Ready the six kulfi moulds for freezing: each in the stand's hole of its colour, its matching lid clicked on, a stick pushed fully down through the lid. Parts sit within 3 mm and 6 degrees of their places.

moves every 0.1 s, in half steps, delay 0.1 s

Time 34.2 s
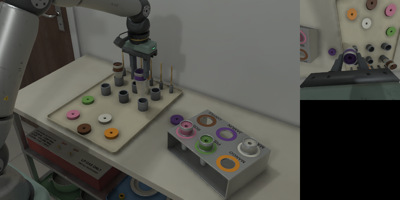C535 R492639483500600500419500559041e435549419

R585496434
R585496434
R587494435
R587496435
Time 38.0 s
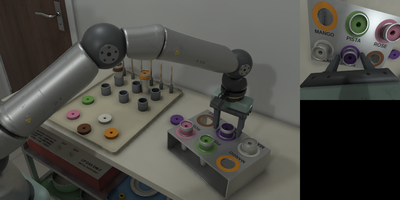C535 R556660434500600500419500559062e474575408

R497434503
R492416509
R470432534
R449462563
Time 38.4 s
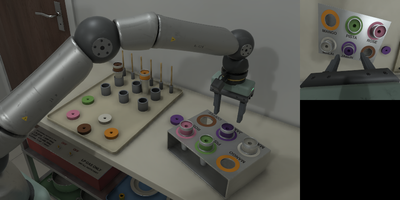C535 R555645436501600500419500559062e471571407

R437486577
R431500578
R432506580
R432506580
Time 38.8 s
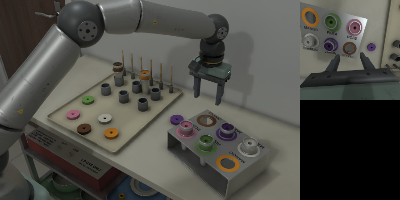C535 R540642453500600500419500559062e462564413

R432508580
R430506581
R430506581
R432508580
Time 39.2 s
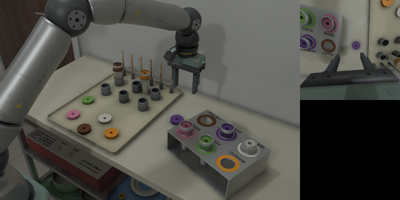C535 R525644471500600500419500559062e454561420

R434508580
R432508580
R432506580
R432506580
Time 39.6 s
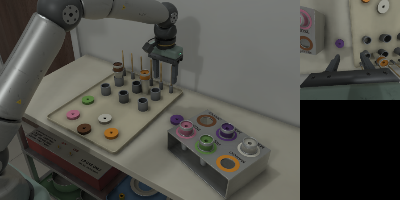C535 R509646489500600500419500559062e448561427

R432508580
R432506580
R432506580
R432508580
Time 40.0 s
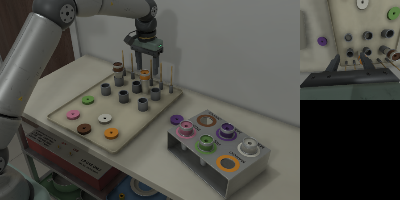C535 R494647507500600500419500559062e442564436

R432508580
R432508580
R432506580
R433508578
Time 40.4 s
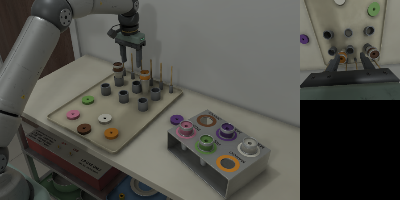C535 R478649525500600500419500559062e437570446

R441514569
R452520556
R469520536
R483518520
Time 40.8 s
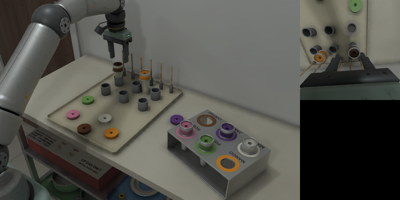C535 R466652539500600500419500559062e432579455

R494512508
hold
hold
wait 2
R500516500
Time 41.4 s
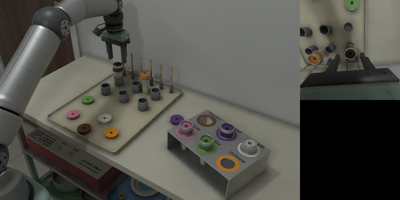C535 R465654541500600500419500559062e431582457

R501534502
R501540502
R500536500
R500520500
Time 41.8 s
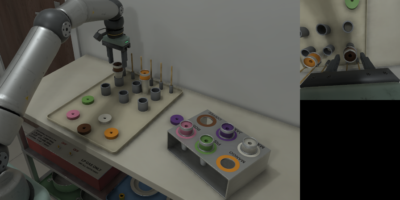C535 R465660541500600500419500559062e432584458

hold
hold
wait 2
R500500500500500500460
R500500500500500500460
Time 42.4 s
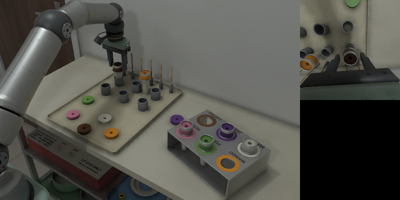C535 R465663541500600500419500559062e432584459

R500500500500500500460
R500500500500500500490
R498492501500500500490
R498476501500500500490
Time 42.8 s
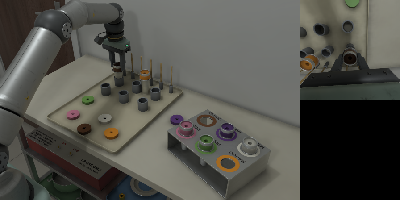C535 R465662541500600500419500559041e432584459

R500452500
R502424499
R511412487
R527416469
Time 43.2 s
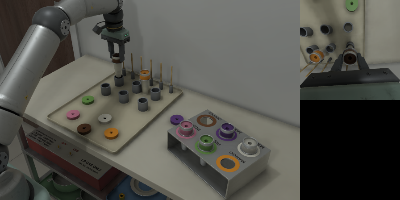C535 R465650540500600500419500559041e431582457

R544430452
R556448436
R562464428
R566476425
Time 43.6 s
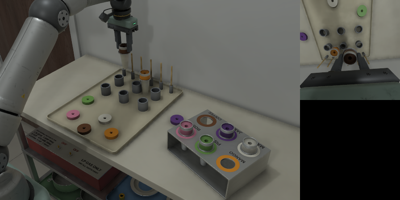C535 R475636529500600500419500559041e434572449

R566486425
R568494424
R570500424
R567504422
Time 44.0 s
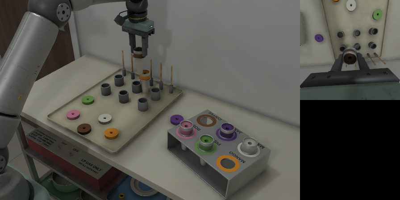C535 R490633512500600500419500559041e439564439

R567504422
R568502424
R568502424
R568502424
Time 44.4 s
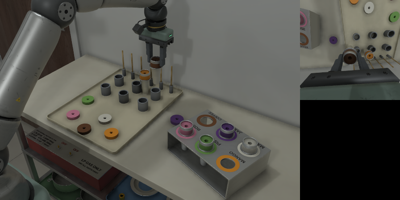C535 R506634494500600500419500559041e444560430

R567502422
R567504422
R567504422
R570504424
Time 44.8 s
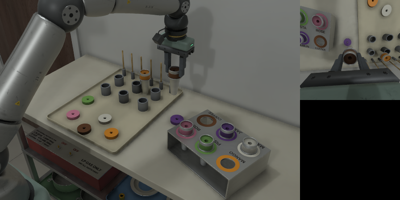C535 R521635477500600500419500559041e450560423

R568502424
R568502424
R561506430
R553516439
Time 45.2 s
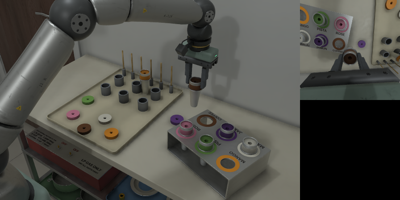C535 R536636460500600500419500559041e457562417

R538518458
R522518475
R511512488
hold
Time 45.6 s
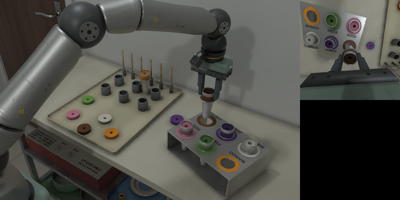C535 R543639452500600500419500559041e463565413

hold
R500500500
hold
R500506500
R498516501
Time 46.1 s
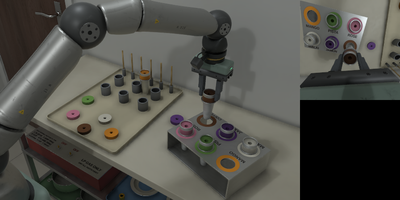C535 R544640452500600500419500559041e463565413

R498534501
R500556500
R500568500
R500568500
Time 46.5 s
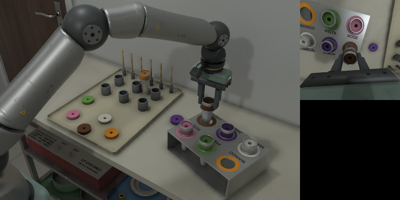C535 R544650452500600500419500559041e464567414

R500554500
R500536500
R498518501
R498508501
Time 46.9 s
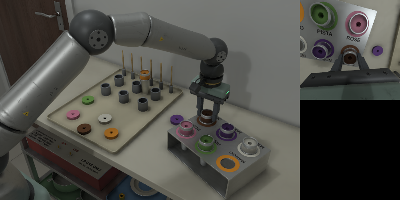C535 R544660452500600500419500559041e467570415

R500502500
hold
hold
R500500500501500502521
R500498500
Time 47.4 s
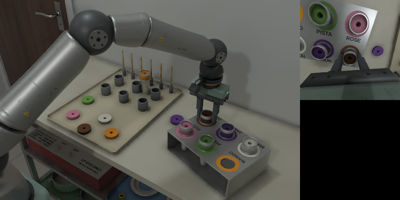C535 R544661452500600500419500559041e467570415

R500484500
R500466500
R499438502
R495420510
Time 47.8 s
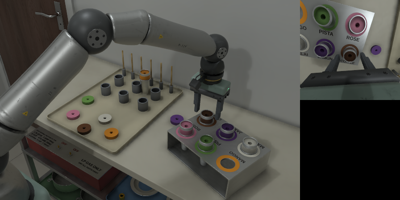C535 R543655452500600500419500559062e466569415

R475432534
R458460562
R448486578
R442502581
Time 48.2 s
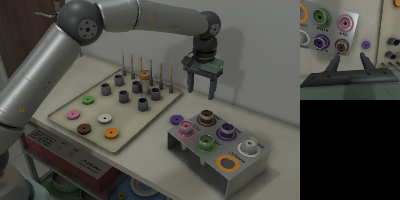C535 R537643461500600500419500559062e461565417

R440510582
R441510584
R443510583
R443510583
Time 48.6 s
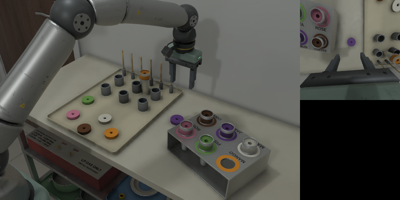C535 R524645480500600500419500559062e455564424

R443510583
R441510584
R441512584
R443510583
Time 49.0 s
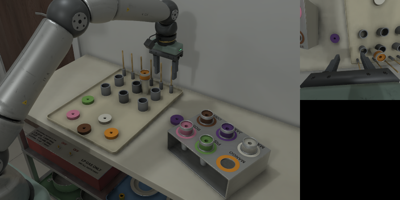C535 R510647499500600500419500559062e450567433

R442510581
R444512579
R450518571
R460522557
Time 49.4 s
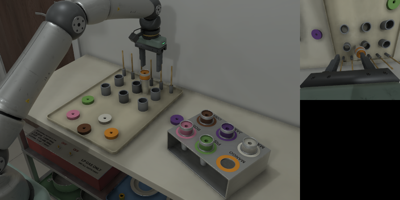C535 R498649516500600500419500559062e446574443

R475522536
R489518518
R496510507
hold
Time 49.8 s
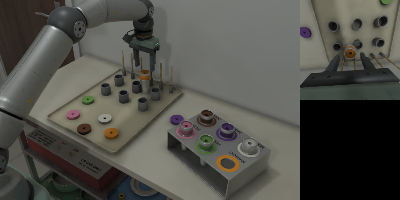C535 R493654523500600500419500559062e444579449

hold
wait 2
R499518498
R500536500
R500540500
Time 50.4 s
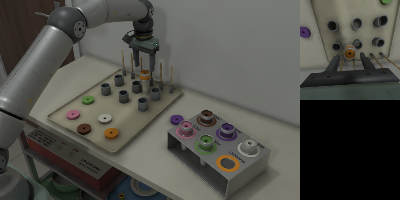C535 R493655523500600500419500559062e444579449

R500534500
R500520500
hold
hold
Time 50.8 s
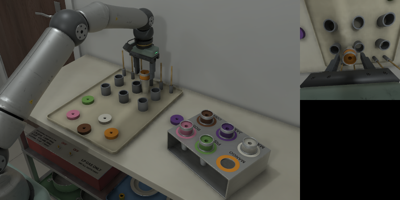C535 R493663524500600500419500559062e445581450

hold
hold
R500500500500500500460
R500500500500500500460
R500500500500500500460
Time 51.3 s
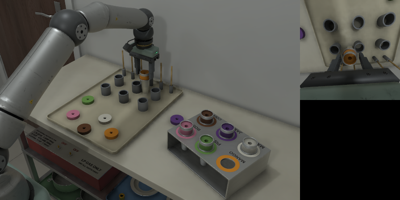C535 R493662524500600500419500559042e445581450

R500500500500500500490
R500492500500500500490
R500476500500500500490
R500450500
R501422498
